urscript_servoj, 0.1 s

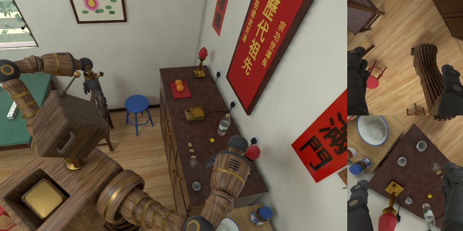R joints 4 123 100 -57 89 98, 429 -514 331, 0 0 -100, 0 100 0, 126, tips 0 -75 145, 23 74 147, 0 74 147, -23 74 147. L joints -3 147 115 -37 66 -75, 435 370 305, 0 0 -100, 0 -100 0, 126, tips 0 76 145, 23 -74 147, 0 -74 147, -23 -74 147. Torso joints 794. Camera -46 -501 1191, 55 33 -77, 56 -83 5
servoj([0.0729, 2.1491, 1.7428, -0.9884, 1.5496, 1.7143]) # right
rq_move(0) # right
set_thumb([0.000, -0.075, 0.145]) # right
set_index([0.023, 0.074, 0.147]) # right
set_middle([0.000, 0.074, 0.147]) # right
set_ring([-0.023, 0.074, 0.147]) # right
servoj([-0.0569, 2.5588, 2.0080, -0.6442, 1.1543, -1.3129]) # left
rq_move(0) # left
set_thumb([0.000, 0.076, 0.145]) # left
set_index([0.023, -0.074, 0.147]) # left
set_middle([0.000, -0.074, 0.147]) # left
set_ring([-0.023, -0.074, 0.147]) # left
set_torso([0.794])

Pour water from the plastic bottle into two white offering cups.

servoj([0.0709, 2.1500, 1.7421, -0.9881, 1.5477, 1.7140]) # right
servoj([-0.0586, 2.5594, 2.0073, -0.6440, 1.1533, -1.3137]) # left
